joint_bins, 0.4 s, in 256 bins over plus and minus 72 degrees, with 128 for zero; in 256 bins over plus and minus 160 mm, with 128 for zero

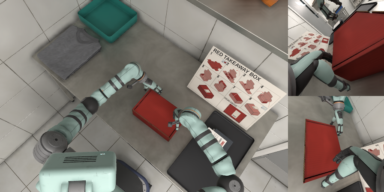R joints 85 52 -72 100 105 -79 52, 505 -91 153, -26 -12 -96, 75 59 -28, 55, tips 13 -5 105, 17 61 105, 3 65 105. L joints 55 23 -14 60 97 -91 -31, 610 118 61, 4 -13 -99, -28 95 -14, 72, tips 13 3 104, 17 -82 105, 3 -81 105. Torso joints 240. Base. Camera 154 -128 1185, 33 22 -92, 57 -82 1

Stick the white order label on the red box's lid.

133 115 124 90 159 97 84 132 128 141 129 128 128 128 128 128 128 128 128 128 128 128 128 128 230 128 128 128 128 128 128 128 128 128 128 128 128 128
